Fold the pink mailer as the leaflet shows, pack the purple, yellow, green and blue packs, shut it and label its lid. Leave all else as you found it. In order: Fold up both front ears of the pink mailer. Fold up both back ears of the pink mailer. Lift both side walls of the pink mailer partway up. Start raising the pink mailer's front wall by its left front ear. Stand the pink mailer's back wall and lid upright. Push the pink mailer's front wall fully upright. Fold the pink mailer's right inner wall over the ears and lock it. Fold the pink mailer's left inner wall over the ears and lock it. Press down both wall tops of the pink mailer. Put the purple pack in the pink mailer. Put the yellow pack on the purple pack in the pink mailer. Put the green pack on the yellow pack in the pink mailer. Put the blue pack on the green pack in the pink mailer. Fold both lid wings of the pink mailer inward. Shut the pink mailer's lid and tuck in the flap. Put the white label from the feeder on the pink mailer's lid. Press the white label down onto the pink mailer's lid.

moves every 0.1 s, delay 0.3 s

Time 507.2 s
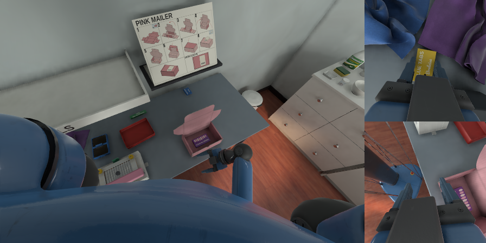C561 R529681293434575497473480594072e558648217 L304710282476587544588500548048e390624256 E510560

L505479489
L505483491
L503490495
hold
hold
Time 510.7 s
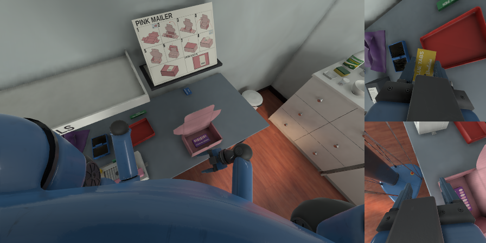C561 R529681293434575497473480594072e558648217 L417682335465589528593538496048e458650245 E510560

L561487484497512494500
L562487485497513493500
L562488487497513493500
L563490489498514493500
L565493492498515492500
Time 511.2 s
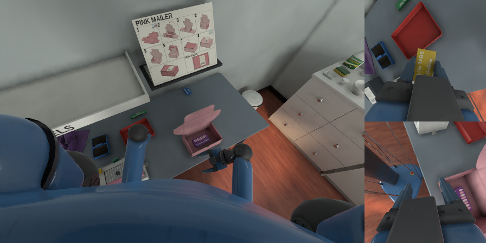C561 R529681293434575497473480594072e558648217 L451675326479593530592529474048e452648234 E510560

L566495494498515492500
L567499497499516492500
L567504501500516491500
L565510506500517490500
L563517511500517489500
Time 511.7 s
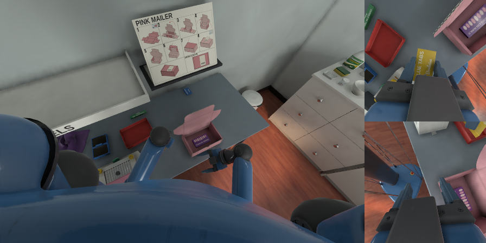C561 R529681293434575497473480594072e558648217 L486670321499595530584517449048e445649243 E510560

L559524515501517489500
L554530519502517490500
L548535523502516490500
L542539525502515490500
L534540524502513492500
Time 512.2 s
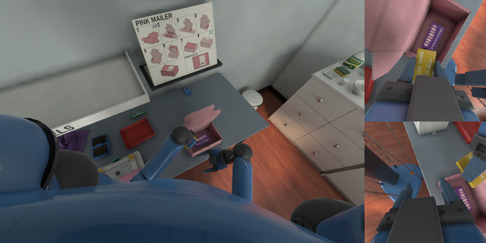C561 R529681293434575497473480594072e558648217 L519680326524593528566506425048e452651254 E510560

L525539522502510493500
L515531515501506495500
L506521508501503497516
L501512504
L500505502
